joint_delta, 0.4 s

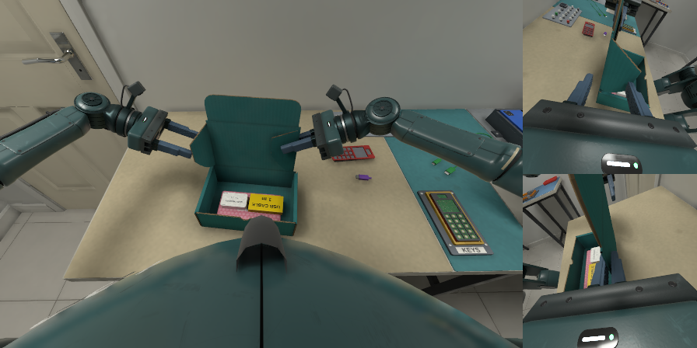R joints 60 47 -74 93 129 -47 -67, 481 -61 161, 3 90 -43, 100 -6 -6, 7. L joints 54 51 -62 79 135 -71 -82, 492 173 159, -7 -91 -41, -100 4 8, 59. Torso joints 415. Base. Head 0 52. Camera 104 0 536, 62 0 -79, 0 -100 0

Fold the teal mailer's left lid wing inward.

R500495498501498502501497 L502489472577473588549497 B500500500 E500500
